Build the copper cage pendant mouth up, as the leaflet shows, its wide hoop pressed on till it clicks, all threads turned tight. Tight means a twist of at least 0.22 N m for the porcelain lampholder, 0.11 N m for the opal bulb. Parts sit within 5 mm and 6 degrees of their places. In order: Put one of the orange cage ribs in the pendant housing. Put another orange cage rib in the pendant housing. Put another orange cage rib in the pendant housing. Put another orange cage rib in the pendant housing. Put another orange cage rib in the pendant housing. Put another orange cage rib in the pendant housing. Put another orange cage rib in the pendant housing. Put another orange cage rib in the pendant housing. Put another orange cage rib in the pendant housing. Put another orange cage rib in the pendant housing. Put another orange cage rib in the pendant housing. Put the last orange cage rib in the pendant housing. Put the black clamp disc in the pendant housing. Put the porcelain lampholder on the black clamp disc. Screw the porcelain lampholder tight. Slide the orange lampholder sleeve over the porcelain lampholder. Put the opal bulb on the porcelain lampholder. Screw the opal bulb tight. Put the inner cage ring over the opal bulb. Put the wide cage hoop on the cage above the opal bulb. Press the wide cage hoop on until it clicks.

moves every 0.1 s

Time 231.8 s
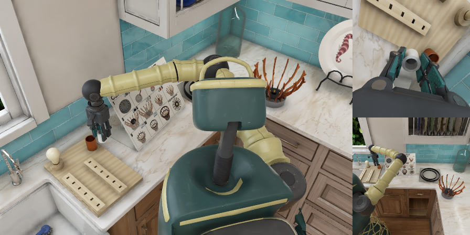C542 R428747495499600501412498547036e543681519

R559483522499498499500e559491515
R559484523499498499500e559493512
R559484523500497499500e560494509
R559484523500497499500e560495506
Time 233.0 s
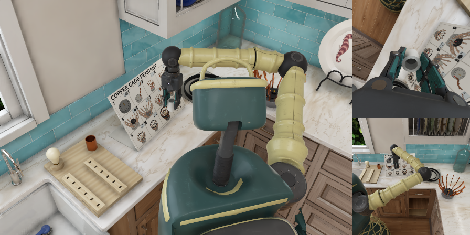C542 R500730527499600501407499537036e621678523

R558487527500497499500e551503483
R558487526500497499500e549505482
R558488526500497499500e547507481
R558489527e544507480
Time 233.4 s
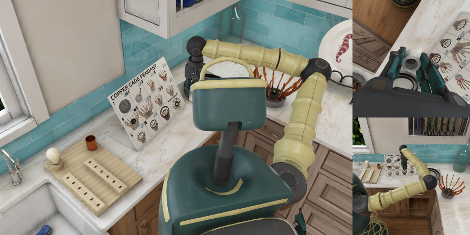C542 R528724541499600500406499533036e643680515

R558489528500498499500e541507479
R557489528500497500500e538508479
R558490527500497500500e535508479
R558491527500497499500e532506479
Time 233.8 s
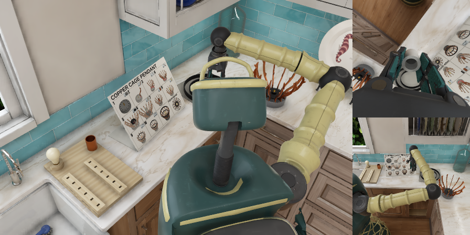C542 R550720552499600500404499530036e660684506

R558492528500497499500e528505480
R557492529500497499500e526506481
R557493529501497499500e524508482
R557495528501497499500e521507483
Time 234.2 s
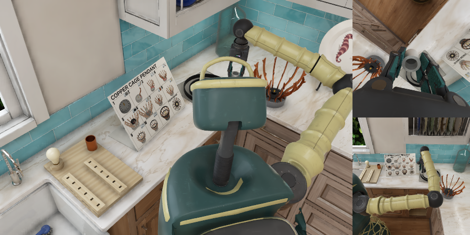C542 R574717564499600500403499525036e672687498

R558497529500497499500e519508484
R558498530500497500500e516506486
R557501530500497500500e513507489
R556505530501497499500
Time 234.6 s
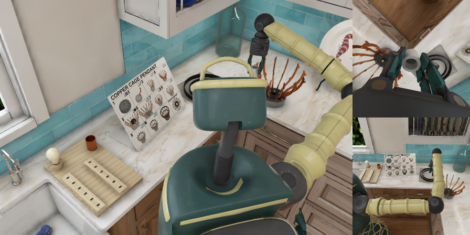C542 R602717579499600500402499520036e679690492

R555510531501497499500
R553515531501497499500e507508494
R550523531501497499500e504511498
R546531531501496499500e502511500
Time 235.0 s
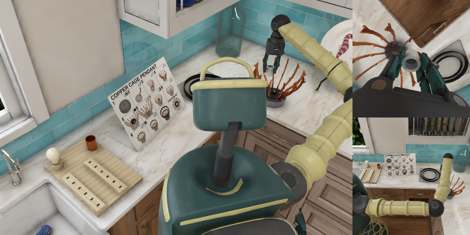C542 R624725593499600500401499515036e682693490

R540539529501496499500e500512503
R534545527501497499500e499516504
R528549523501497499500
R522548520
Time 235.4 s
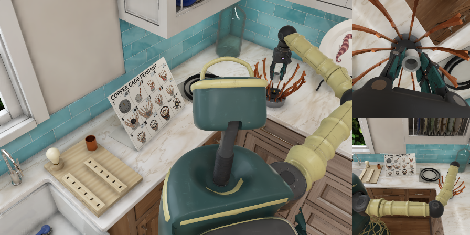C542 R638745605499600500401499510036e681699492

R515542515501498500500
R508534510
R503524504
R500515501e500509502
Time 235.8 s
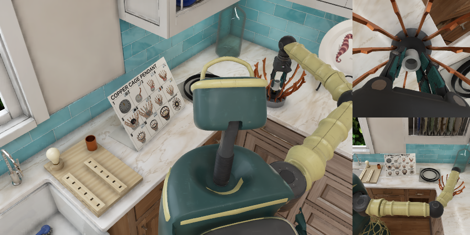C542 R642758609499600501400499509036e680703494

R499506500e500507501
R499502500e500502500
hold
hold
hold
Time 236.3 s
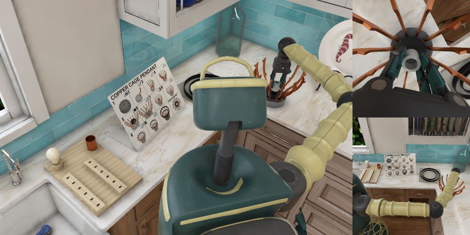C542 R642760609499600501400499509036e680704494

hold
R498498499
hold
hold
hold
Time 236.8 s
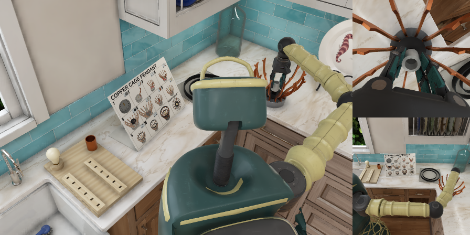C542 R642759609499600501400499509036e680704494

R499499499
R499500499
R499501499
R499501499
R499501499
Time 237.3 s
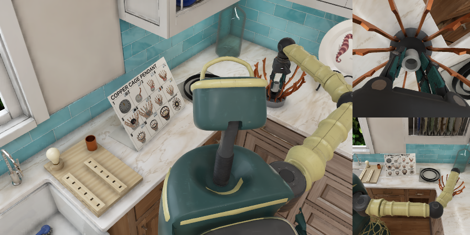C542 R642760609499600501400499509036e680705494

R499502499
R499502499
R499502500
R499501500
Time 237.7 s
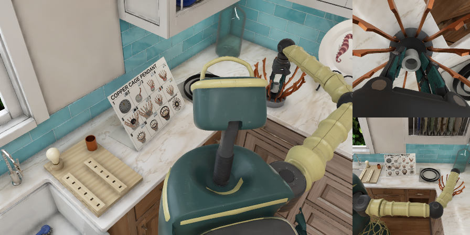C542 R642761609499600501400499509036e680705494

R499501499
hold
hold
R499501499500509500500
R499501499500521500500
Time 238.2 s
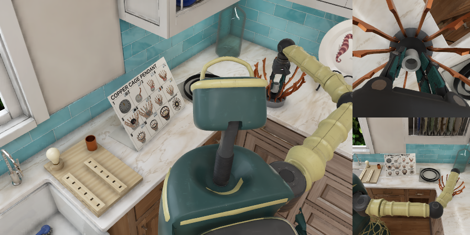C542 R642761609499600501401499514036e680705494

R499501499500535500500e500500500
R499501499500546500500
R499501499500551500500e500502501
R499501499500552499500
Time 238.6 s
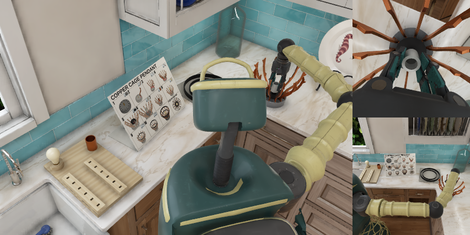C542 R642761609500600501428499569036e680704494

R499501499500553500500
R499501499500553500500e499500502
R499500499499553500500
R499500499500553500500e499500502
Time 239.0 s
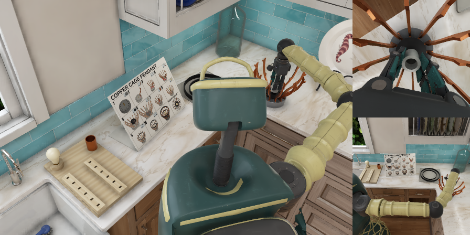C542 R642761609500600501498499600036e680704494

R499500499500552499500
R499500499499552500500e499502501
R498500499499552500500
R498500499500552500500
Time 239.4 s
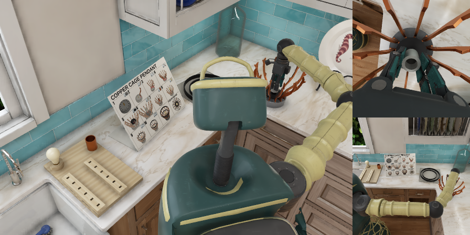C542 R642761609500600500569500572036e680704494

R498500499500552500500e499501502
R498500499499552500500
R498500499499552500500
R498500499500552500500e500500500
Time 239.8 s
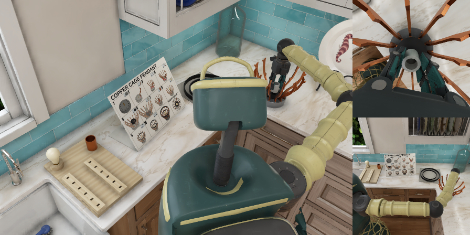C542 R642762609500600500600500502036e679703494

R498499499500552500500
R499499499500552500500
R498499499500552500500e500499500
R498499500500553500500
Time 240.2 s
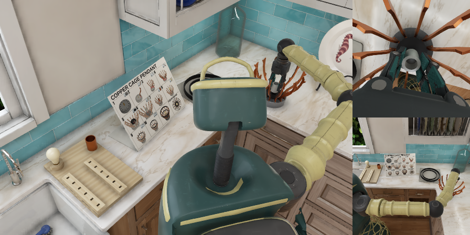C542 R642762609500600500573500431036e680703494

R498499500500553500500e500501500
R498499500500552500500
R499499500500552500500e500499500
R499498500500552500500
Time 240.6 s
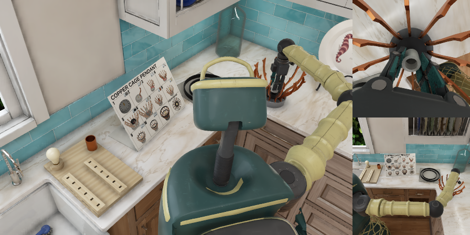C542 R642762609499600500502500400036e680702494

R499498500500551500500e500500500
R499498500500542500500
R499498500500530500500
R499498500500517500500
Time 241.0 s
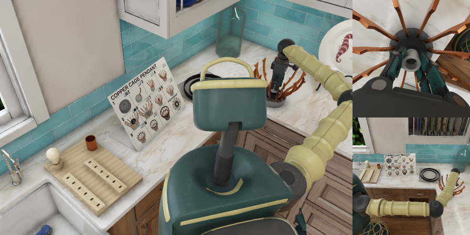C542 R642762609499600501444500417036e680702494

hold
hold
R499497500
hold
R499496500
hold
hold
R499498499
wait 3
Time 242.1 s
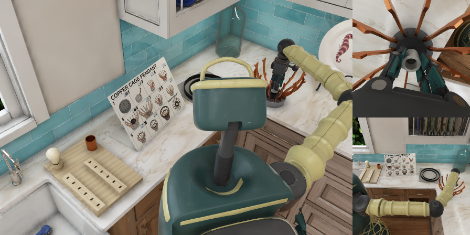C542 R642762609499600501439500421036e680702494

R499499499500500500512
hold
hold
hold
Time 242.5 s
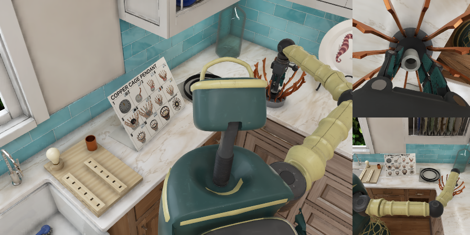C542 R642762608499600501439500421048e680702494

R499499500500496500500
R499498500500487500500
R499497500500476500500
R499498499500462500500e500501500
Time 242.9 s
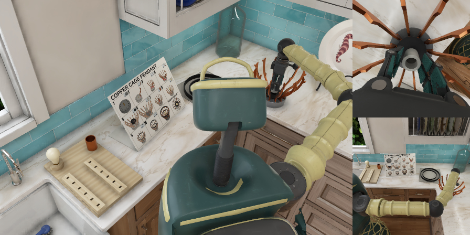C542 R641761609499600500462500407048e680701494

R500499499500452500500
R500499500500449500500e499503502
R499499500500448500500
R499500499500448500500
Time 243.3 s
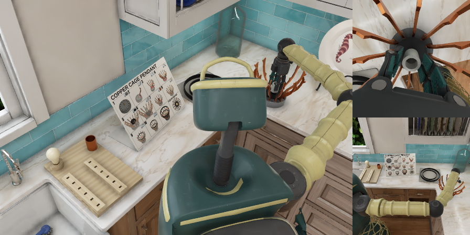C542 R642761609499600500537500407048e679702494

R499499499500448500500e500502500
R499499499500448500500
R499500499500448500500
R499499500500448500500e500501499
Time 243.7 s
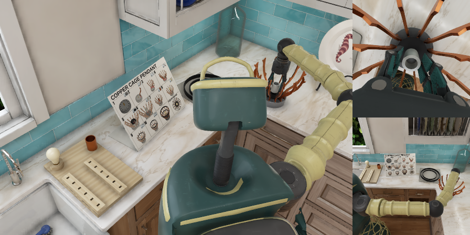C542 R642761609499600500592501461048e679702494

R499499500500448500500
R499500499500448500500e500504501
R499499499501448500500
R500500499500448500500
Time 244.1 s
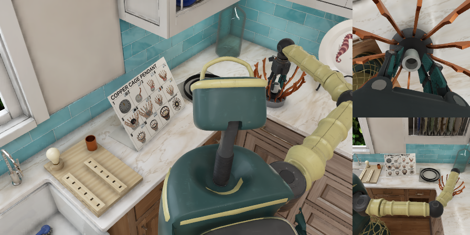C542 R642761608500600500593500537048e680703494

R500499500500448500500e500500499
R498498500500448500500
R499499499500448500500e501504499
R499498499500448500500
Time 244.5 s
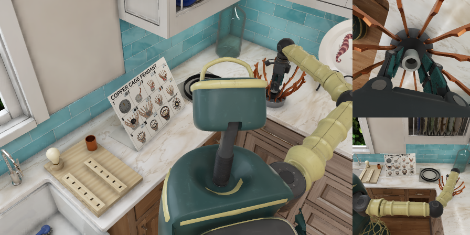C542 R642761608500600500540500592048e680703494

R500500499500448500500
R499499500500448500500e500501500
R499499500500448500500
R499499500500448500500e500502500
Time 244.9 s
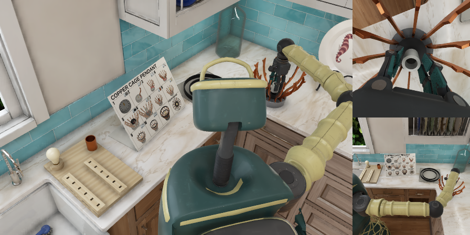C542 R642761609500600500463500593048e680703494

R499499500500448501500
R499500499500448501500e501502499
R499499499500448500500
R499500499500451500500e500501500
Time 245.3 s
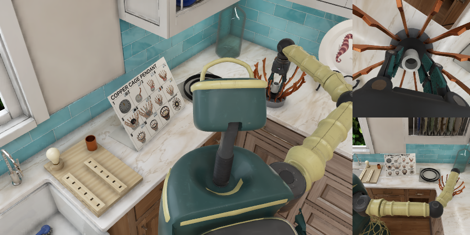C542 R642761608500600500409500540048e680704494

R499499500500462500500
R500499500500474500460
R499499500500487500460
R499499499500496500460
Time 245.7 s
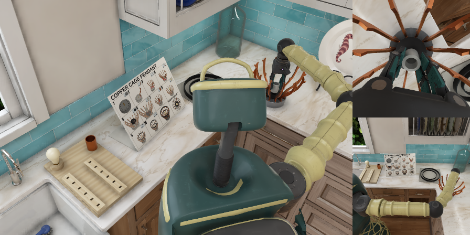C542 R642761609500600500400500509037e679704494

R499499499500500500490
R499499499500502500490
R499499499500511500490e501504499
R499499499500522500500
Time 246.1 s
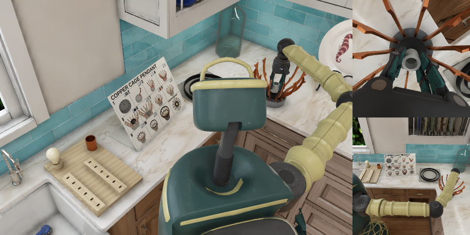C542 R642761609500600500402500520036e680704494

R499499499500536500500
R499499499500547500500e500499500
R499499499500551499500
R499499499500552499500e500500500
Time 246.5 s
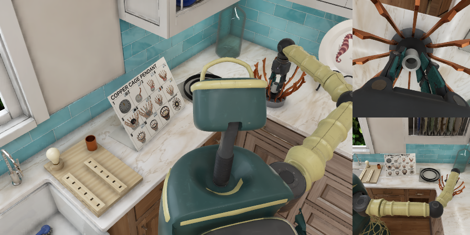C542 R642761609499600500437499578036e680704494

R499499499500552499500
R499499499500552499500e500501500
R499499499500552499500
R499499499500552499500
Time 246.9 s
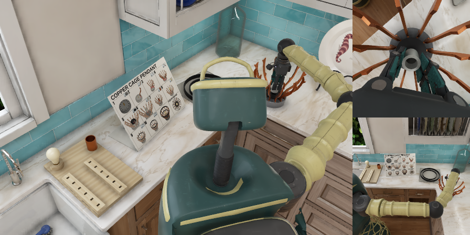C542 R642761609499600500510500599036e680704494

R499499500500552499500e499500501
R499499500500552500500
R499499500500552500500
R499499500500552500500e499498501
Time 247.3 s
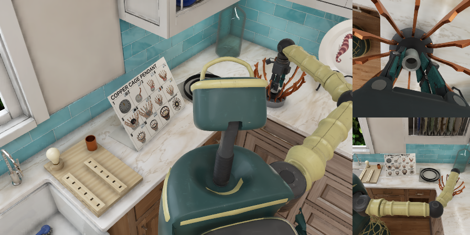C542 R642761608500600500577500564036e680703494

R499499500500552500500
R499499500500553500500e499500502
R499499500500553500500
R499499500500552500500e499500502
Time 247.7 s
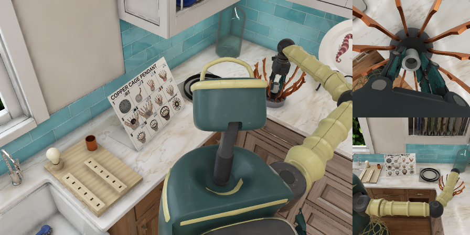C542 R642761608500600501600500490036e680703494

R499499500500552500500
R499499500500552500500
R499499500500552500500e499501502
R499499500500552500500
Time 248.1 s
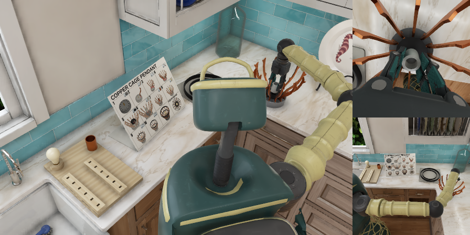C542 R642762608500600500564501423036e680702494

R499499500500552500500
R500499500500552500500e499500502
R500499500500552500500
R500499500500552500500
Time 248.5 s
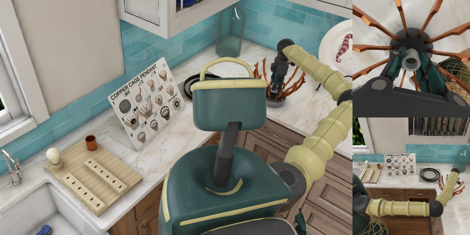C542 R641762609500600500491500400036e680702494

R500499500500551500500e499500502
R499499500500541500500
R499499499500529500500
R499499499500516500500
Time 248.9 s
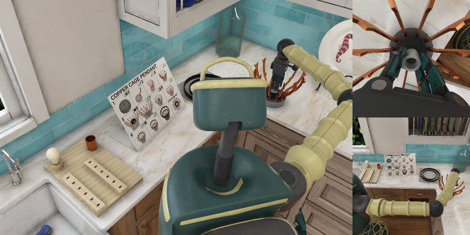C542 R642762609500600500441500420036e680701494

hold
hold
R500499499500500500512
hold
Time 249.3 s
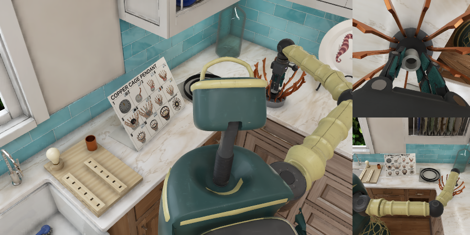C542 R642762609500600500439500421046e680701494

hold
R499499500
R499499500500499500500
R499499500500491500500
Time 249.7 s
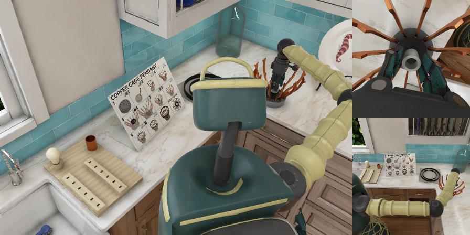C542 R642762609500600500439500420048e680701494

R499499499500481500500
R499499499500467500500e500504501
R499499499500455500500
R499500500500449500500
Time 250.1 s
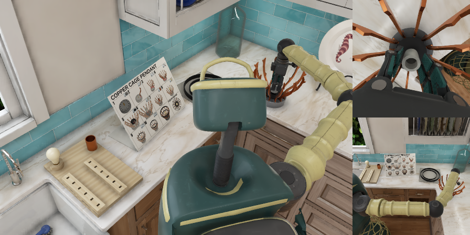C542 R642762609499600500491500400048e680702494

R499500500500448500500e499501502
R499499499500448500500
R499499499500448500500e500501500
R499499499500448500500
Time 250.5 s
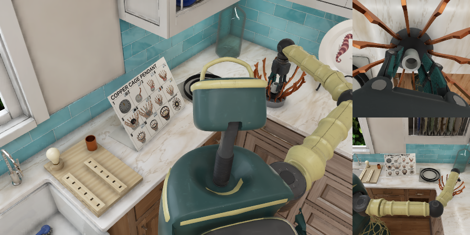C542 R642762608499600500564500423048e680702494

R499499500500448500500e500503500
R499499500500448500500
R500500499500448500500
R499499499500448500500e500503501
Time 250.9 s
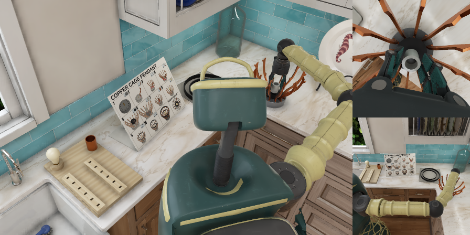C542 R642762609500600500598500481048e680702494

R499499499500448500500
R499499500500448500500
R499499500500448500500e500500499
R499499499500448500500
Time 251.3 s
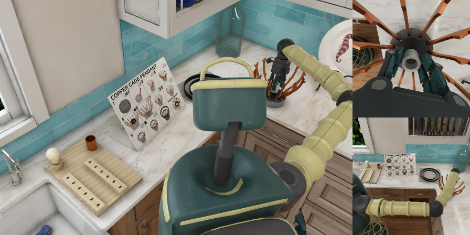C542 R642762609500600500583500556048e680703494

R499499499500448500500e500503501
R499498500500448500500
R500499499500448500500e500502501
R499499499500448500500
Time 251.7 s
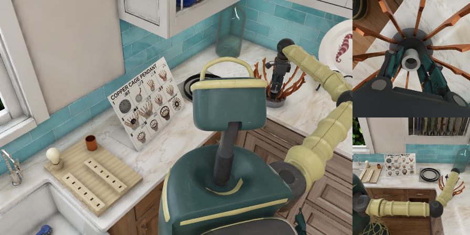C542 R642762608500600500509500600048e680703494

R499500499500448500500
R499499500500448500500e500502500
R499499500500448500500
R500500500500448501500
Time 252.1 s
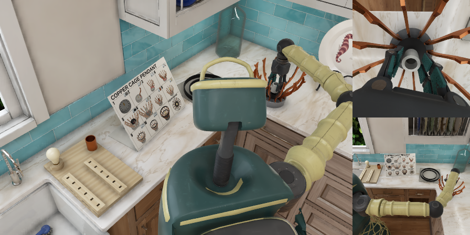C542 R642762609500600500436500577048e680704494

R500499499500448501500e501502499
R499499499500449500500
R499499499500457500500
R499499500500469500460e500502500
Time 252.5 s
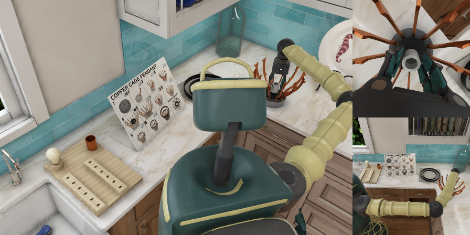C542 R642762609500600500402500519048e680704494

R499499500500482500460
R499500500500493500460
hold
R499498499
